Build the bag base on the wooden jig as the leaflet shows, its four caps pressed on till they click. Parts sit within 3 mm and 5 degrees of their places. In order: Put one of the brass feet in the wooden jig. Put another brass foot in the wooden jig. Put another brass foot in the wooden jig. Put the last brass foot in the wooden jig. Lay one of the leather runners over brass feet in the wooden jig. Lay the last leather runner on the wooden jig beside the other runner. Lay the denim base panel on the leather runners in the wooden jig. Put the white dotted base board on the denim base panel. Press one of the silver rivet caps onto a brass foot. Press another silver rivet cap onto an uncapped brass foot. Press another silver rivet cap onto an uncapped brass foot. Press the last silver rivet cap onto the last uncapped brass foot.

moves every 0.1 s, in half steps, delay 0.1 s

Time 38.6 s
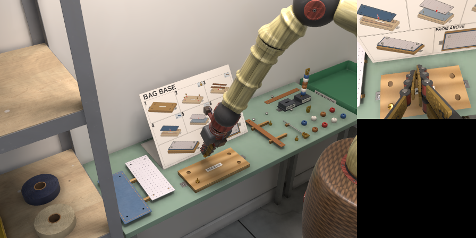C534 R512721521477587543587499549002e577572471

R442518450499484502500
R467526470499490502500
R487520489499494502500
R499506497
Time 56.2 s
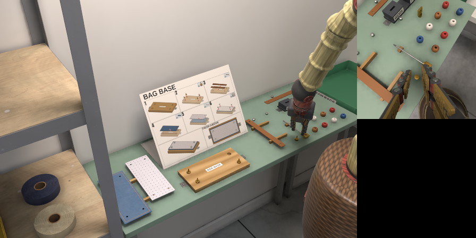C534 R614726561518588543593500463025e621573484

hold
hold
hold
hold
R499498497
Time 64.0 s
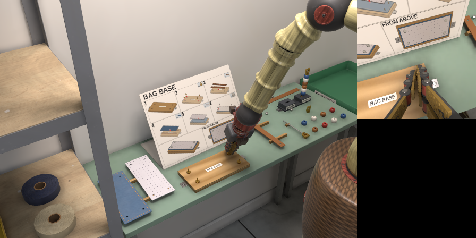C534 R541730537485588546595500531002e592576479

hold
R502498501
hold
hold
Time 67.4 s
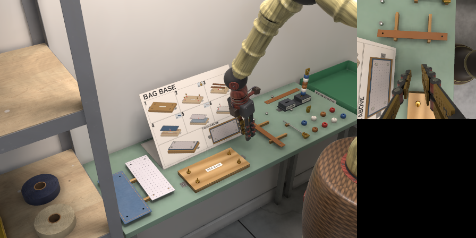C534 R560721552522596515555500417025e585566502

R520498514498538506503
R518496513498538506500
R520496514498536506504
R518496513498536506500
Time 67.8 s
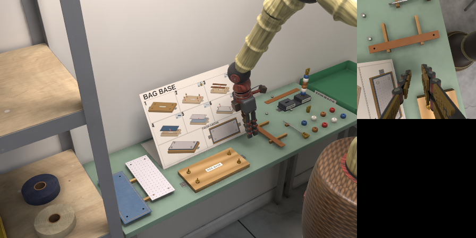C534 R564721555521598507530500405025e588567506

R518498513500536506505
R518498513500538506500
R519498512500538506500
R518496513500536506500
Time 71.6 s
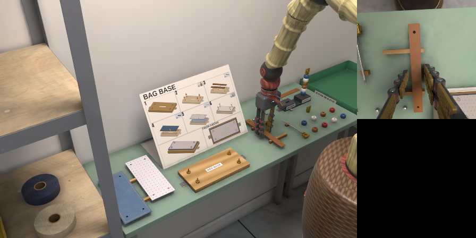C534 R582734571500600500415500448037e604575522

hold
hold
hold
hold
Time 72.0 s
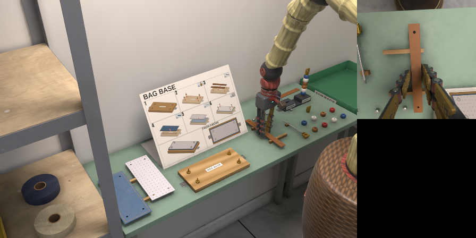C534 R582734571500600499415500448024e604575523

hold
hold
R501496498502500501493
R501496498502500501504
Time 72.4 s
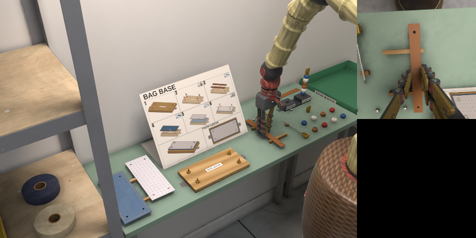C534 R582734571500600500415500448023e604575523

hold
hold
hold
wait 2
R500472494
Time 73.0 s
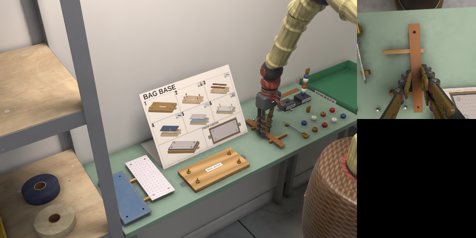C534 R582734571499600500415500448023e604574522

R499448485500504500500
R499438457500516500500
R499450425498526499500
R486466420498532499500
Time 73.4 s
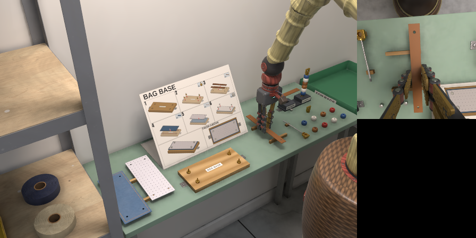C534 R582725566499600501411500454023e606565513

R471480431498536499500
R458490447498538499500
R452494458498538499500
R449494461499538502500
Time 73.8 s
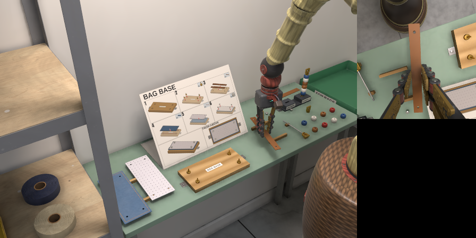C534 R575721552500600500402500479023e601562506

R449496461499538502500
R448496463499538502500
R446498467499538502500
R443498470499536502500
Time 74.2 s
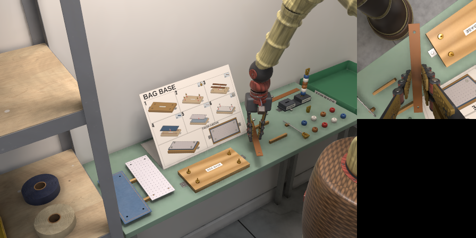C534 R564721545500600500400500507023e595561502

R443500470500536500500
R442498471500538500500
R442498471499538502500
R442500471499538502500
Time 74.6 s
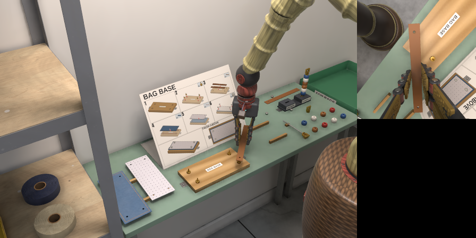C534 R551721539500600500406500534023e588563499

R444500472499536502500
R444500472499536502500
R442498473499538502500
R442500473500538500500
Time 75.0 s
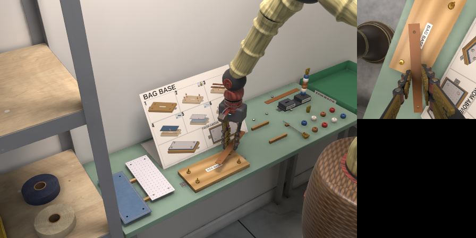C534 R540722533500600500416500555023e583564496

R442500473499538502500
R444500472499536502500
R445502475501536503500
R457514479502528501500
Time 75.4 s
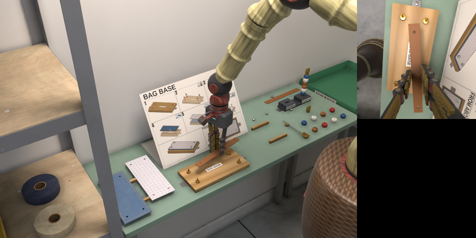C534 R526723527500600500437500578023e574567492

R472526485499520502500
R488520493499510502500
hold
hold
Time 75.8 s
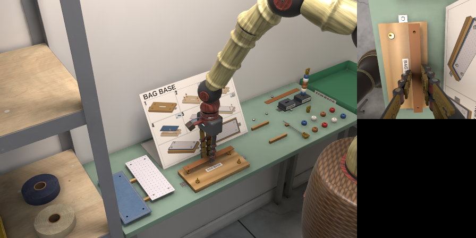C534 R520727524500600500447499585023e570571492

hold
R502496501
hold
R501498503
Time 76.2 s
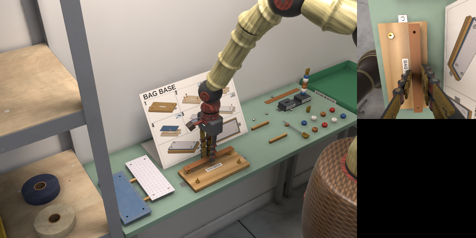C534 R520727524499600501447499585023e571571492

R503498503
R503496503
hold
hold
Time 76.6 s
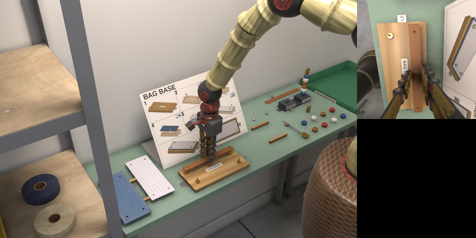C534 R520727525499600501447499585023e571571492

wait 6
R504496500
hold
hold
hold
R504500500
R504504500
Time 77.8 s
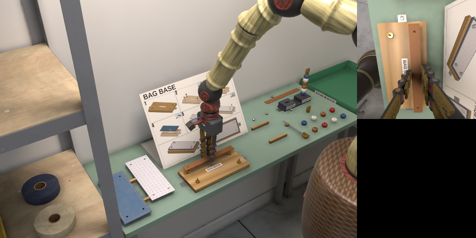C534 R520727525499600501447499585023e571571492

R506508500
R504508501
R504508501
R502508501
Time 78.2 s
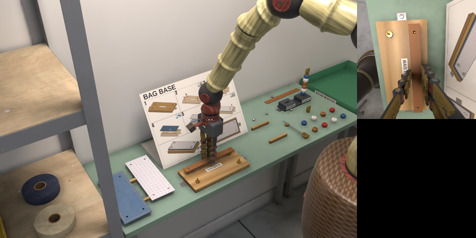C534 R521729525499600501447499585023e570572493

R503508499
R503508499
R502508501
R504504501
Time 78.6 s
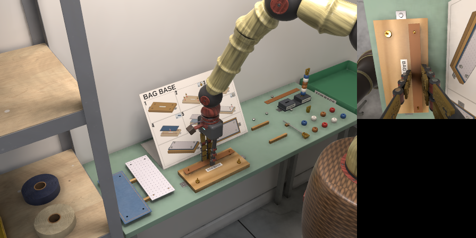C534 R521732525499600501447499585023e569574494

hold
hold
hold
R503498499500502500510
hold
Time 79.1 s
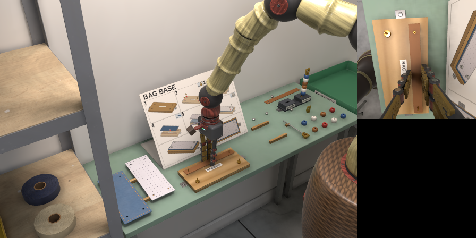C534 R521732525499600501447499585023e569574494

hold
hold
hold
hold
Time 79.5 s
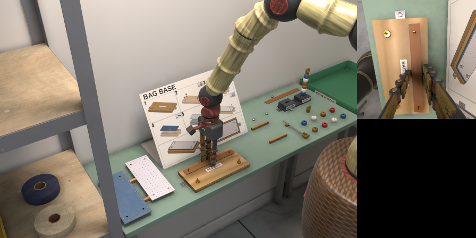C534 R521732525499600501448499585033e569574494

R504488501
R506464502
R518448515
R543450538
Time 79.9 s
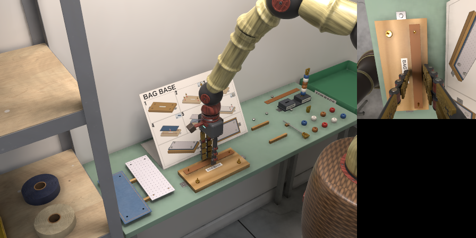C534 R522726526499600501448499585033e572570493

R568466556
R579480567498498499500
R582486570
R582490570
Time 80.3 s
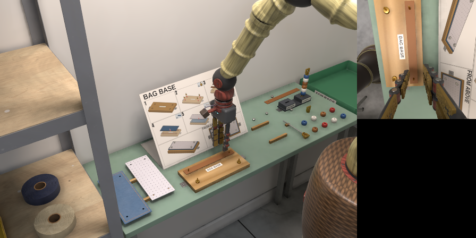C534 R537722539499600500447500585033e582566499

R582488570
R583488568
R582488570
R580490569
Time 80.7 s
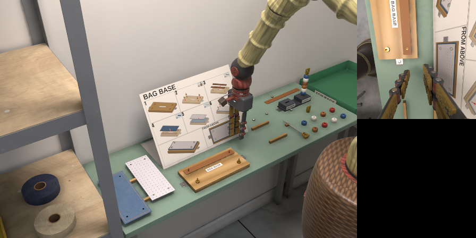C534 R555720554499600500447500585033e592564507

R577492572501500498503
R576492574
R575492578503498499500
R573494577
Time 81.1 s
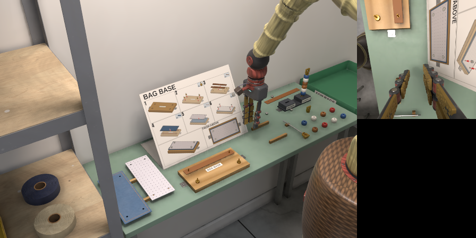C534 R569719568499600499447500585033e599565513

R571496578
R567496582
R564498585
R561500586
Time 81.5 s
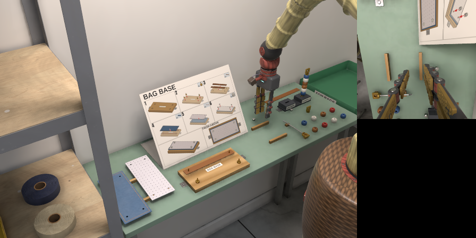C534 R585718588499600500447500585036e609569524

R559500587
R559500587
R556502588
R554504589501498498500
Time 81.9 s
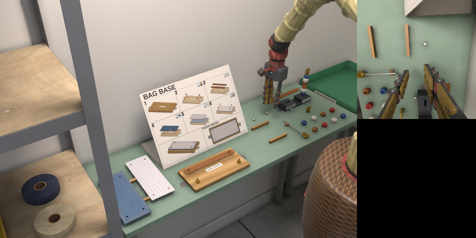C534 R596719605499600500447500585036e614574531

R550504592501498498503
R550504592503500499503
R551504590502500501503
R549504590502498501503
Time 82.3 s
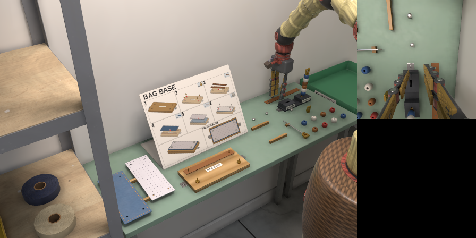C534 R608721627500600499446501584039e621588545

R549504590
R549506590
R542512576
R527528547
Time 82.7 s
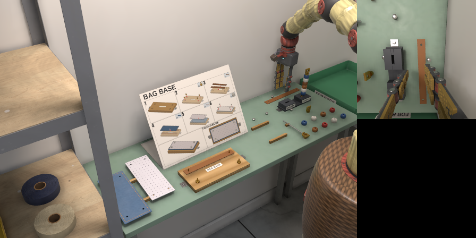C534 R618723646500600499446501584039e626603554

R512532520
R503518503
hold
hold
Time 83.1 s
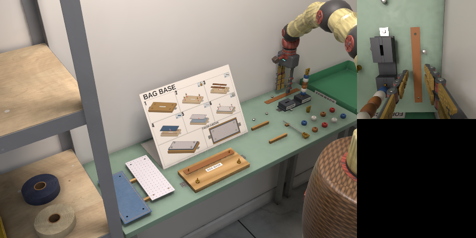C534 R620728649500600499445500584039e627609556

hold
hold
hold
R498496495
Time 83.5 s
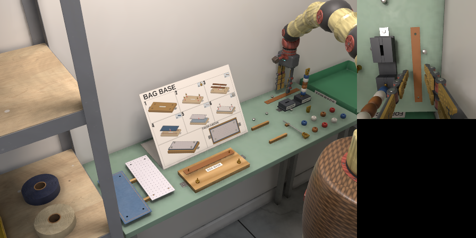C534 R620728649500600500445500584039e627609556

hold
hold
hold
hold
R501510498
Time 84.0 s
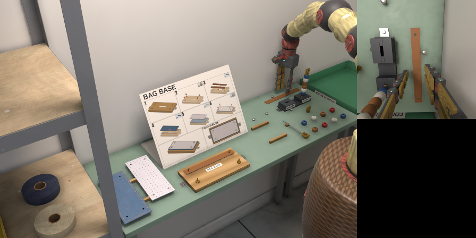C534 R620728649500600500445500584039e627609556

R503524499
R503532499
R503526499
R501514498
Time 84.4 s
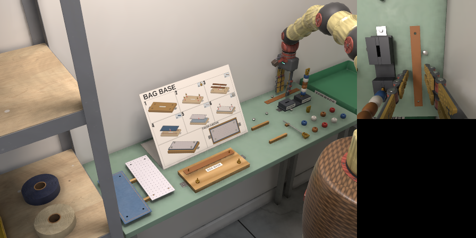C534 R620734650500600500445500584039e627614558

R500502496
hold
hold
hold
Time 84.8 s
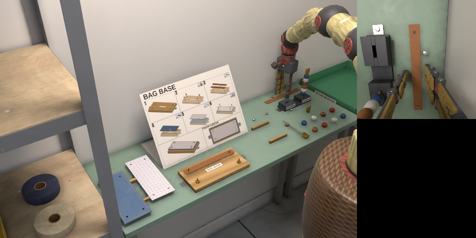C534 R620735649500600500445500584039e627614558

hold
hold
R501498496
R501500496
R501502496
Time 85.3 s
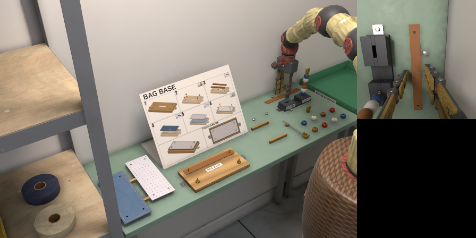C534 R620736649500600500445500584039e627615558

R501502498
R501496496
hold
hold
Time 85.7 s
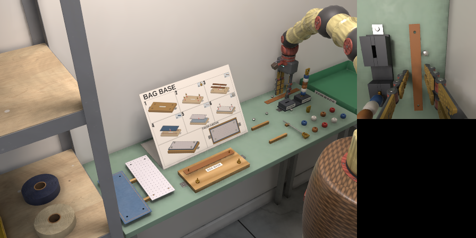C534 R620736649500600500445500584039e627615558

hold
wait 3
R501498498501500498479
hold
R500498496500500500500
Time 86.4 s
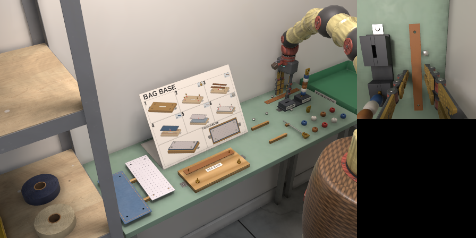C534 R620736650501600500445500584039e627615558

hold
hold
hold
R501496496
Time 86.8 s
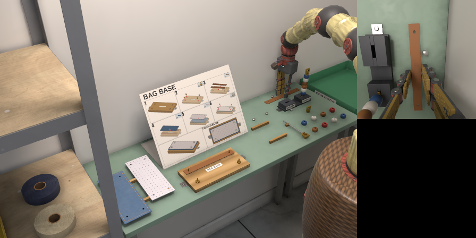C534 R620736650500600500445500584024e627615558

hold
R501496496500500500493
R501496496500500500504
hold
hold
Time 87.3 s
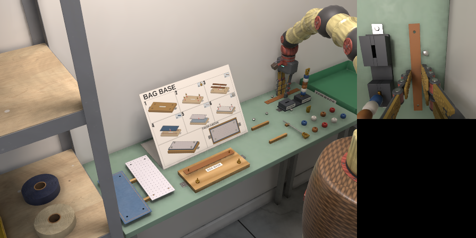C534 R620736649500600500445500584023e627615558

hold
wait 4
R500472496
R497446490
R484432470
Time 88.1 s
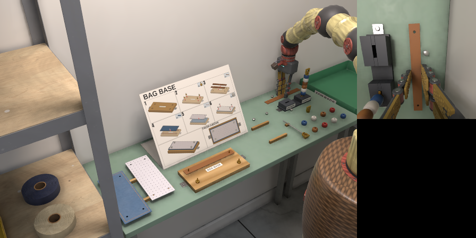C534 R620733649500600500445500584023e627610556

R469444441
R458460420
R453472409
R451480404
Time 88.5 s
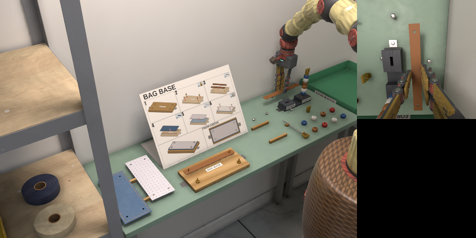C534 R614724639500600501445499584023e624597550

R451482404
R450482406
R451482404
R449480405498502499500
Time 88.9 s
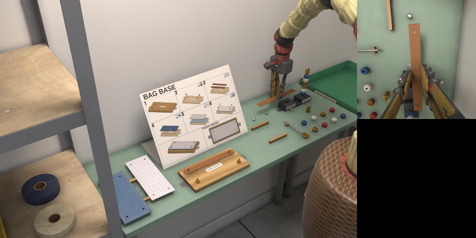C534 R602720617500600501445500584023e617580537

R449482405
R448484407
R448486407
R448486407
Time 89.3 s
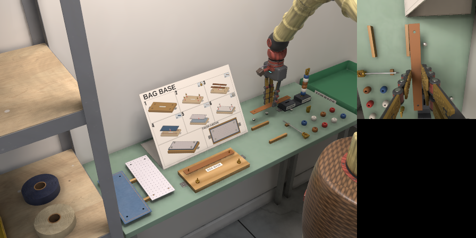C534 R591717597501600501446500584023e611571527

R446488406
R443490409
R443492409
R440494411
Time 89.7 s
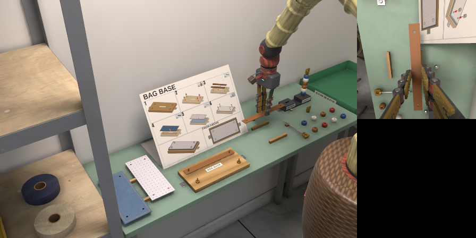C534 R579716578501600501446500584023e605564516

R440494411
R439496412499502502500
R439498412
R437502414
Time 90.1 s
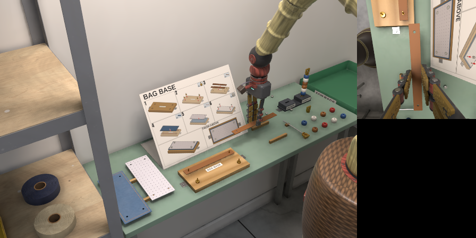C534 R568715562501600501446500584023e600561509

R435502413
R434502415
R433504417
R433504417
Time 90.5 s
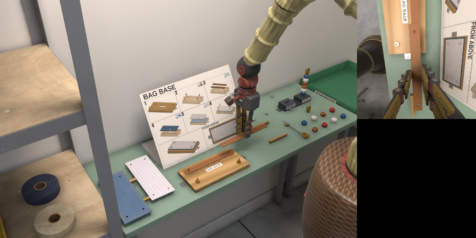C534 R553717542501600501447500585023e590560498

R435506417
R435506417
R435506417497502501500
R438510423
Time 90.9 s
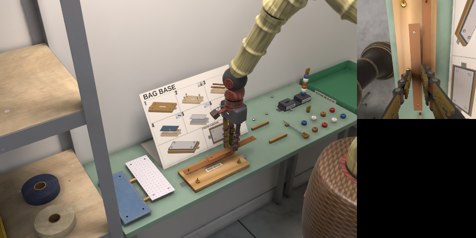C534 R539719524501600501447500585023e582561489

R445518432
R465530457
R486536482
R498526499
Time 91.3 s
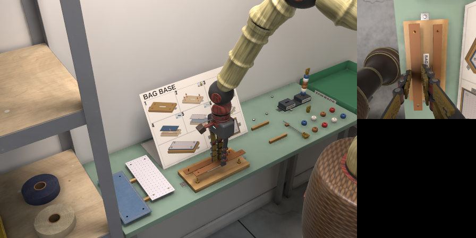C534 R529724512501600500447500585023e574565486

hold
hold
R503496499
hold
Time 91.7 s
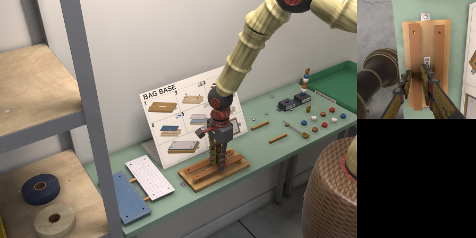C534 R529726512500600500448500585023e574566486

hold
hold
R503496503
hold
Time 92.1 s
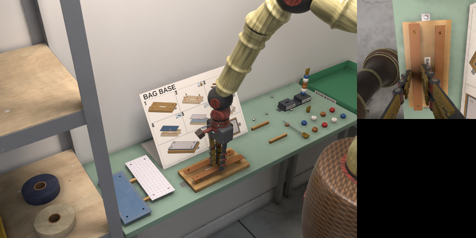C534 R528726512500600500447500585023e574566486

hold
R504498501
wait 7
R504496500
hold
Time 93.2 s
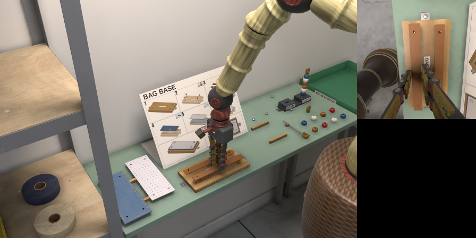C534 R529726512500600500447500585023e574566486

hold
hold
R502500501
R500504500
R500508500
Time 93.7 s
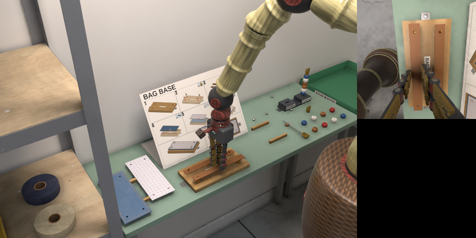C534 R529727512500600500448500585023e573567486

R502508501
R504508500
R504508500
R504508500
